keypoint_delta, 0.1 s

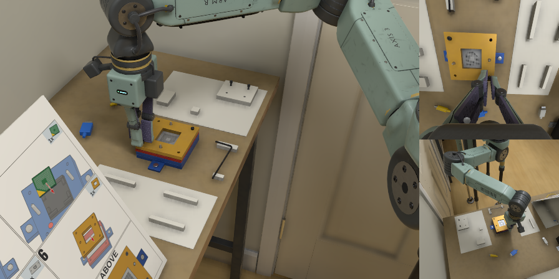R -113 548 659, 0 100 0, -30 0 -95, 5. Base. Camera 594, 2 64 76, 100 -3 0

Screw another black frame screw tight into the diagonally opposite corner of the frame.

R501500504508500488493500509 B500500500
